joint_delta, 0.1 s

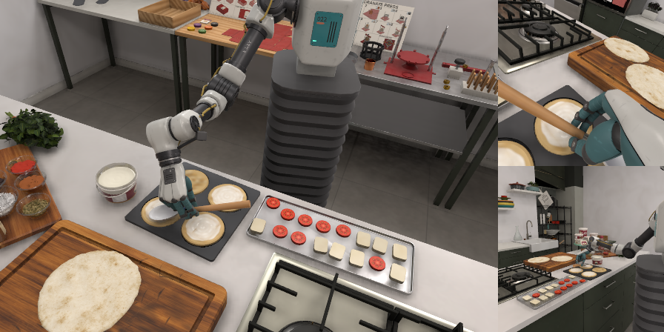R joints 33 24 71 47 -72 -5, 593 -335 52, -3 37 -93, 100 7 -1, 11, tips 16 32 124, 25 58 126, 7 58 125, -10 43 56, -22 42 51. Torso joints 449. Base. Camera 1224 -161 758, -77 -4 -64, -10 99 6

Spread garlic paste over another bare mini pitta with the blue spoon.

R463483568476491539489t503524491i497486495m498491496r500500500l501499500 B500500500
